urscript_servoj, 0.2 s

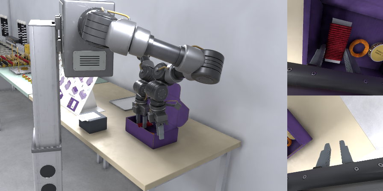R joints 75 17 -117 124 -72 -39 19, 357 -138 142, 18 4 -98, -6 -100 -5, 24. L joints 68 21 -120 105 -58 -33 12, 369 175 50, 6 2 -100, 35 -94 0, 45. Torso joints 916. Base. Camera -88 -1226 716, 29 90 -32, 95 -29 6
servoj([1.3158, 0.2997, -2.0407, 2.1691, -1.2526, -0.6866, 0.3386]) # right
rq_move(200) # right
servoj([1.1806, 0.3741, -2.0975, 1.8404, -1.0130, -0.5832, 0.2011]) # left
rq_move(150) # left
set_torso([0.916])
set_base([0.000, 0.000, 0.0000])

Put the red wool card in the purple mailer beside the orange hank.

servoj([1.3162, 0.2984, -2.0407, 2.1694, -1.2536, -0.6861, 0.3404]) # right
servoj([1.1355, 0.3705, -2.1085, 1.7709, -0.9486, -0.5947, 0.1264]) # left
rq_move(157) # left
